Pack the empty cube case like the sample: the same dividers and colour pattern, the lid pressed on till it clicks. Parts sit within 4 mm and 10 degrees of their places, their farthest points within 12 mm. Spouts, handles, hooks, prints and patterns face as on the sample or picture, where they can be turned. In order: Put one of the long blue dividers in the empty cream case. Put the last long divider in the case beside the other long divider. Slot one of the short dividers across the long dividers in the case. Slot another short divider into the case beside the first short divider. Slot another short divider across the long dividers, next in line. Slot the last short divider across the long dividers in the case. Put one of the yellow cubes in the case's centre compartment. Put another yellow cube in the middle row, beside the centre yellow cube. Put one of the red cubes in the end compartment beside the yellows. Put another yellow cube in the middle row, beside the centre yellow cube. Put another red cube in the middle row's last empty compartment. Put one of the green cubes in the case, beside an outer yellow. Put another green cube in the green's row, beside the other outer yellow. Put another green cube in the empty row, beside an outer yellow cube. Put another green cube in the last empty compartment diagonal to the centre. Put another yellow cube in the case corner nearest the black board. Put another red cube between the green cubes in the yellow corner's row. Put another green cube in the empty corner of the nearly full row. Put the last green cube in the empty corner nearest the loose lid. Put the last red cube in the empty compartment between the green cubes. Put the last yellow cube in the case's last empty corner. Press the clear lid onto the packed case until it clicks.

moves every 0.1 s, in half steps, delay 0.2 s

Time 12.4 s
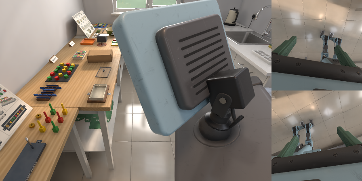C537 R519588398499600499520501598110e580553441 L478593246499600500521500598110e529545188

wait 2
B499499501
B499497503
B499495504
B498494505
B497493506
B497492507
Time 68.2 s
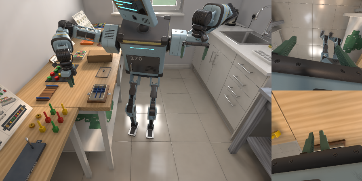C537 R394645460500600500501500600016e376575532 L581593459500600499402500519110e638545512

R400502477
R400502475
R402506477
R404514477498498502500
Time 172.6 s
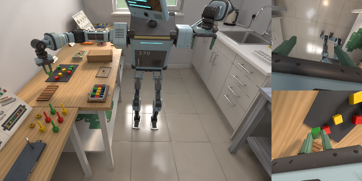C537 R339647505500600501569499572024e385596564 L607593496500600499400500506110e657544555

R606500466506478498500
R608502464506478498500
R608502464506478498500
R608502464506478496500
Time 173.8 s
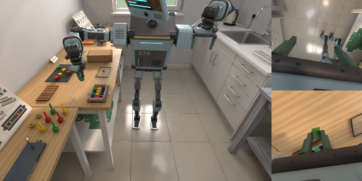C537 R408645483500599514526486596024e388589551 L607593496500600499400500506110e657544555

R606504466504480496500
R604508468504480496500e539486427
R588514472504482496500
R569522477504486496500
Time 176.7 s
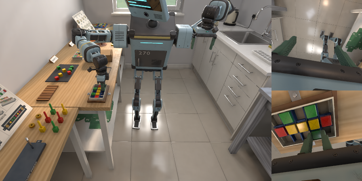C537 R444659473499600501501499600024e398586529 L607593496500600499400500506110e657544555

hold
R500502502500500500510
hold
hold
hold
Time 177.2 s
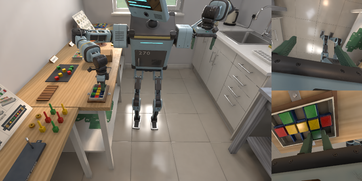C537 R444660473499600501501499600032e397586529 L607593496500600499400500506110e657544555

R500498498
R500490498
R498476500
R492458507500502500500
R483444513500504500500
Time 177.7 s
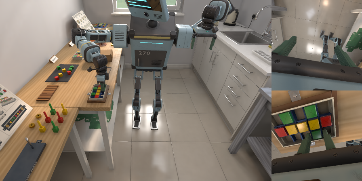C537 R444659473499600501501499600034e397586530 L607593496500600499400500506110e657544555

R458446531500508500500
R433456547500514500500e463514577
R418474558500516500500e460532591
R412488562500518500500e465540597
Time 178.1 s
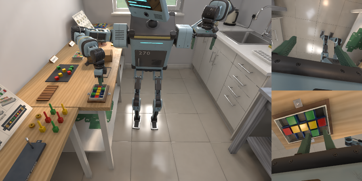C537 R439648476499600501504499600034e394583536 L607593496500600499400500506110e657544555

R412496562500518500500e473546594
R412498560502518500500
R412500560502518500500
R412500562500518500500
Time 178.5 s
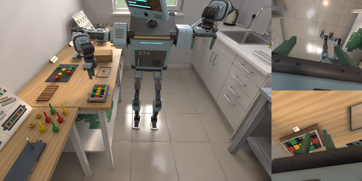C537 R420645489499600500517500598034e387592557 L607593496500600499400500506110e657544555

R412500562500518500500
R412500562500518502500
R412500562502518502500
R412500560502518500500e512536553
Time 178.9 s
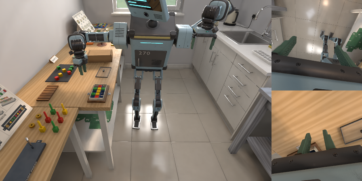C537 R401645502500600500531500595034e385603576 L607593496500600499400500506110e657544555

R412500560500518500500e514530551
R414500560500516500500e513518547
R414500560500516500500e511498545
R412502560500518500500e509480543
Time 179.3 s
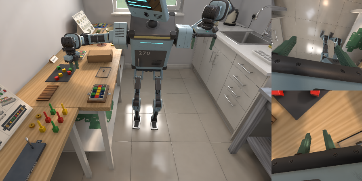C537 R382645516500600500543500590034e388612588 L607593496500600499400500506110e657544555

R412502560500518502500e506480532
R414498558500518502500e506490522
R412500560500518502500e503496512
R414502560500518500500
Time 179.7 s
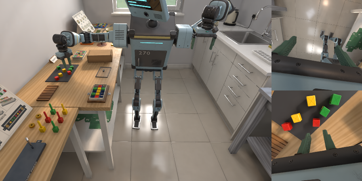C537 R360645531500600500556500583034e390610598 L607593496500600499400500506110e657544555

R414506558500518500500
R418510556500516502500
R433522547500514502500
R450532534500510502500
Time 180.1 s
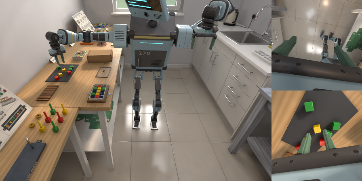C537 R343645543501600500566500575034e390610599 L607593496500600499400500506110e657545555

R473532516
R492526503
R500514500
hold
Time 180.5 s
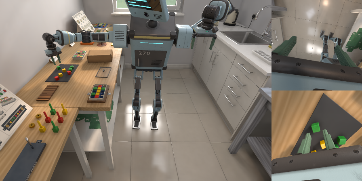C537 R332651550500600499571500570034e390610598 L607593496500600499400500506110e657545555

hold
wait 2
R500502498
hold
hold
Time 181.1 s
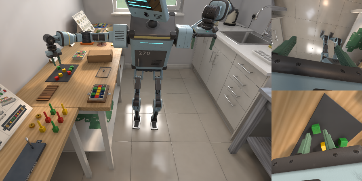C537 R332653550500600500571500570034e390610598 L607593496500600499400500506110e657545555

hold
R498510502500502500500
R496522502502504500500
R496526502500504500500
R498524500500502500497
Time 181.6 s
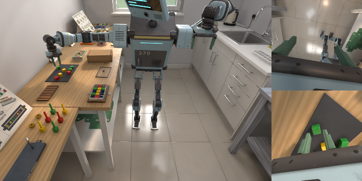C537 R332655550500600500572500569034e390610598 L607593496500600499400500506110e657544555

R498518502500502500500
R500512500500502500497
R500506500500500500500
R500502500500500500497
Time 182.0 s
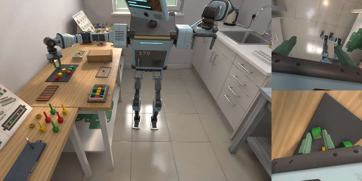C537 R331660550500600500573500568029e390611598 L607593496500600499400500506110e657545555

hold
R500498500500500500497
hold
R500500500
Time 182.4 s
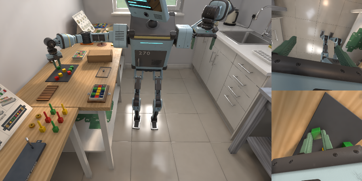C537 R331660550500600500574500568025e390611598 L607593496500600499400500506110e657545555

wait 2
R500490500
R500478500
R504458498
R511442491500498500500
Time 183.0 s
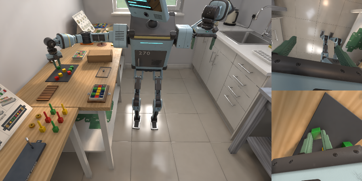C537 R331659550500600500573500568024e390611598 L607593496500600499400500506110e657545555

R534444469502492500500
R558458448504486500500
R574476437504484500500
R579488432504484498500
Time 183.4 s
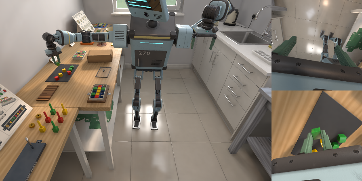C537 R335648548500600500572500570024e390609597 L607593496500600499400500506110e657544555

R579496432504484498500
R581500432504484498500
R581502432504484498500
R579500430504482498500
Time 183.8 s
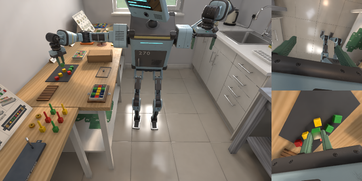C537 R352645533500600504563497578024e389609595 L607593496500600499400500506110e657544555

R579500430504482498500
R581500432504484498500
R581500432504484498500
R579500430504482498500
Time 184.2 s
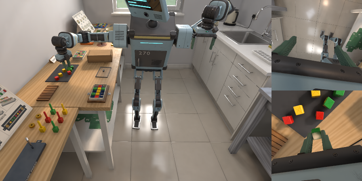C537 R369645518500600507552494585024e387606587 L607593496500600499400500506110e657544555

R579500430504482498500
R581500432504484498500
R581500432504484498500
R581500430502484498500
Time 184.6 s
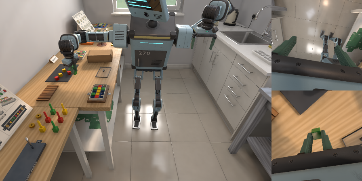C537 R387645504500599511540490591024e385601573 L607593496500600499400500506110e657544555

R581500430502484498500e512476415
R581500432504484496500e518480411
R581500432504482496500e524482412
R581500430502482498500
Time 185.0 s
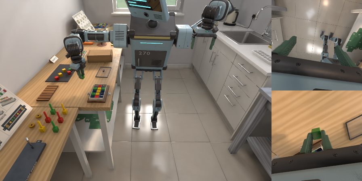C537 R405645489500599513528487595024e387594555 L607593496500600499400500506110e657545555

R581502432504484498500e542472409
R579500432504484498500e548472410
R579500432504484496500
R577506434502484496500
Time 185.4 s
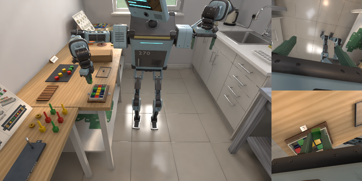C537 R423645474500599517516483597024e394589535 L607593496500600499400500506110e657545555

R566516445502486498500
R551522458502490498500
R526524476500494498500
R508522493
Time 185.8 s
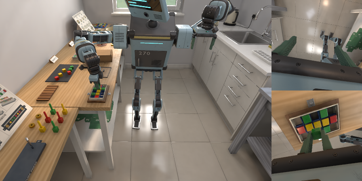C537 R439647460500598520504480598024e406586517 L607593496500600499400500506110e657545555

R500514500
hold
hold
hold
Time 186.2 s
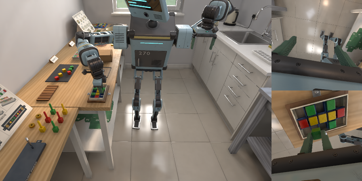C537 R443651457500598520501480598024e409587514 L607593496500600499400500506110e657545555

R498506500502502500500
R500514500502502502500
R500518500
R502514500
